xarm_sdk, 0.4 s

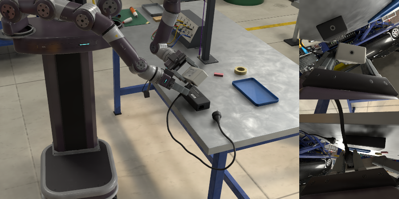R 363 457 84, 16 84 -52, -94 -3 -34, 27. L 263 514 103, 88 44 -20, -26 78 58, 69. Camera 1734 -12 955, -82 19 -54, 22 98 2
right.set_servo_cartesian([363.4, 456.6, 83.9, -146.6, 51.8, -60.8])
right.set_gripper_position(240)
left.set_servo_cartesian([262.8, 513.8, 103.3, 108.9, 52.4, 131.6])
left.set_gripper_position(623)

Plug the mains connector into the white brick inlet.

right.set_servo_cartesian([361.8, 465.2, 88.4, -146.2, 51.4, -60.6])
right.set_gripper_position(152)
left.set_servo_cartesian([262.8, 513.6, 104.3, 108.3, 52.5, 131.1])
left.set_gripper_position(532)
